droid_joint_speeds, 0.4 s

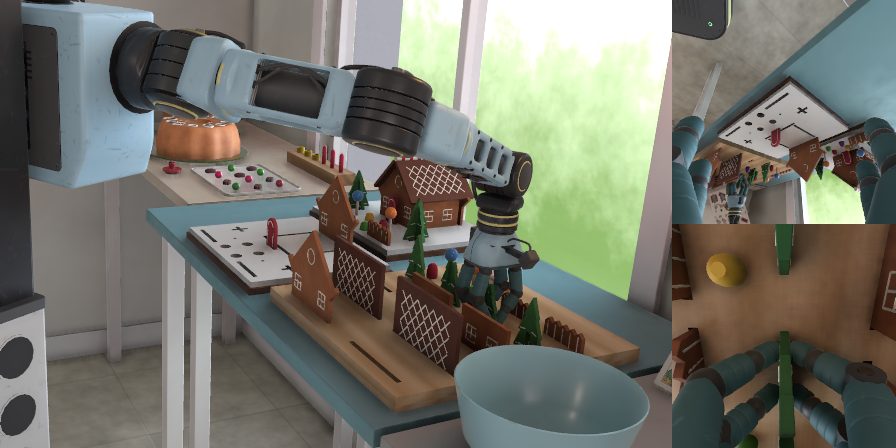R joints 64 87 -85 83 -89 69 26, 393 -557 861, 0 0 -100, -87 50 0, 2, tips 19 -9 131, 19 10 131, -19 9 131, -19 -10 131. L joints 116 83 -111 124 -66 66 51, 414 219 1057, 15 -51 -85, 97 25 3, 112, tips 19 66 131, 19 -66 131, -19 -66 131, -19 66 131. Torso joints 720. Base. Camera -769 -978 1352, 82 49 -29, 53 -85 6

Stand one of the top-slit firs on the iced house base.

[0.11, 0.10, 0.12, 0.14, -0.02, 0.23, 0.05, 1.00, 0.000, 0.000, 0.000, 0.000, 0.000, 0.000, 0.000, 0.000, 0.000, 0.000, 0.000, 0.000, 0.00, 0.00, 0.00, 0.00, 0.00, 0.00, 0.00, 0.00, 0.000, 0.000, 0.000, 0.000, 0.000, 0.000, 0.000, 0.000, 0.000, 0.000, 0.000, 0.000, 0.000, 0.000, 0.000, 0.000]
